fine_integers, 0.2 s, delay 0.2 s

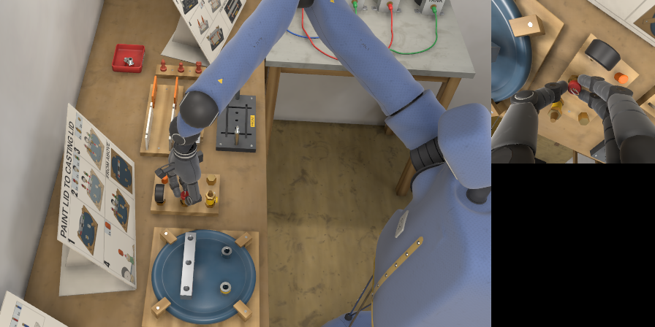R 720 -114 66, 0 0 -100, 67 -74 0, 17, tips 0 -21 177, 15 17 179, -15 20 179. Base. Camera 467 826 1389, 6 -63 -77, -98 -19 7
71975,-11447,6581,-29296,-11285,-75,1667,0,-2067,17738,1517,1747,17894,-1517,1954,17892,0,0,0

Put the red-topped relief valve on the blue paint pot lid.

71998,-11462,7321,-29293,-11287,-71,0,0,205,16682,1517,179,17242,-1517,75,17173,5,-6,0
